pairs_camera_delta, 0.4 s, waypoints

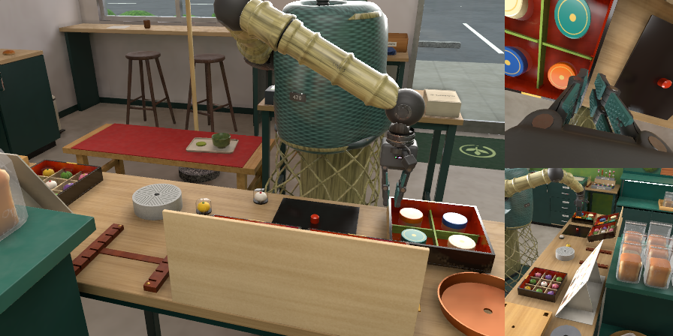R 352 71 1093, 1 91 42, -97 -10 23, 15. Base. Camera 1460, -1 -91 -42

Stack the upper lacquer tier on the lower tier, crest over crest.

position x=+0 y=+52 z=+23 rotation rx=-0.1 ry=+0.0 rz=+0.0
